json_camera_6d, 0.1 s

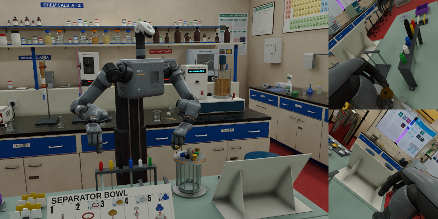R -301 185 1310, 10 98 -14, 23 -16 -96, 19, tips 17 22 123, 26 71 125, 6 43 75, -13 40 67. L 69 197 1530, -9 96 26, 56 -17 81, 10, tips 17 -28 124, 25 -64 125, 6 -45 64, -14 -43 57. Base. Camera 730, -2 -98 -20
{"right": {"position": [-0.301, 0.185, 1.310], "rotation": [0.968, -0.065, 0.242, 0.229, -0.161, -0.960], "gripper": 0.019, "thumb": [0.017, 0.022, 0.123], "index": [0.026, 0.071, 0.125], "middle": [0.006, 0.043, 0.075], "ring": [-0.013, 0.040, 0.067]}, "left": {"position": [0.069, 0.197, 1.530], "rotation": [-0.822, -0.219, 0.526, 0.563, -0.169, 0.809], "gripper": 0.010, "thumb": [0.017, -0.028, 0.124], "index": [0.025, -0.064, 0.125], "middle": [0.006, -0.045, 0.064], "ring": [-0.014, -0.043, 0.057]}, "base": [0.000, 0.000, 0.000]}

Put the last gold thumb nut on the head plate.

{"right": {"position": [-0.301, 0.185, 1.310], "rotation": [0.968, -0.065, 0.242, 0.229, -0.161, -0.960], "gripper": 0.019, "thumb": [0.017, 0.022, 0.123], "index": [0.026, 0.070, 0.125], "middle": [0.006, 0.043, 0.075], "ring": [-0.013, 0.040, 0.067]}, "left": {"position": [0.069, 0.198, 1.530], "rotation": [-0.822, -0.218, 0.527, 0.563, -0.169, 0.809], "gripper": 0.000, "thumb": [0.020, -0.042, 0.120], "index": [0.024, -0.050, 0.121], "middle": [0.006, -0.045, 0.064], "ring": [-0.013, -0.043, 0.057]}, "base": [0.000, 0.000, -0.001]}
